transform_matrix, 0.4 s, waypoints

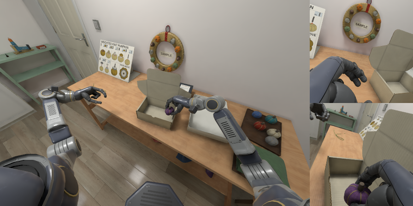R 512 -29 937, -2 45 -89, 70 64 31, 29, tips 15 23 125, 24 66 126, 7 67 126, -10 41 65, -21 40 58. L 518 378 975, -8 -86 -50, -95 22 -23, 35, tips 15 -22 124, 24 -71 125, 6 -72 125, -10 -40 66, -21 -39 60. Base. Camera 114 11 1398, 69 9 -72, 12 -99 0
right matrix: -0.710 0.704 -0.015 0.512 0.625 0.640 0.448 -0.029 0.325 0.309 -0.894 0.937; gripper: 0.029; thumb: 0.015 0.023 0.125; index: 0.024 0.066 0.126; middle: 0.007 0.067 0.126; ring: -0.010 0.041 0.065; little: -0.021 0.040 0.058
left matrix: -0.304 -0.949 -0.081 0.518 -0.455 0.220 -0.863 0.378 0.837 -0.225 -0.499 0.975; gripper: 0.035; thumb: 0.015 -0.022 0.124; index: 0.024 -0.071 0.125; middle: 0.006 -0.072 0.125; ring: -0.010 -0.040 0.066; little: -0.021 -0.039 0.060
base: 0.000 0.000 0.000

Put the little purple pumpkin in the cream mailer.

right matrix: -0.754 0.656 -0.036 0.527 0.578 0.689 0.437 0.038 0.311 0.309 -0.899 0.902; gripper: 0.014; thumb: 0.015 0.028 0.124; index: 0.024 0.064 0.125; middle: 0.007 0.065 0.125
left matrix: -0.304 -0.949 -0.081 0.518 -0.456 0.220 -0.862 0.379 0.837 -0.225 -0.500 0.974; ring: -0.010 -0.040 0.065
